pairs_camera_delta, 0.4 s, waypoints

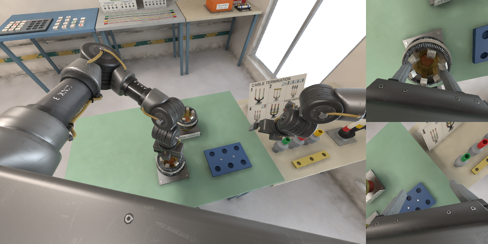R 358 41 642, 9 18 98, 97 18 -13, 110. L -56 156 653, 0 58 82, 96 22 -15, 71. Base. Camera 753, 0 -57 -82

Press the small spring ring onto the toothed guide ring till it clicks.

R: position x=+0 y=+0 z=+0 | L: position x=-5 y=-28 z=-27 rotation rx=+0.9 ry=+0.1 rz=-0.7 | base forward=+0 left=+0 turn_left=+0.0
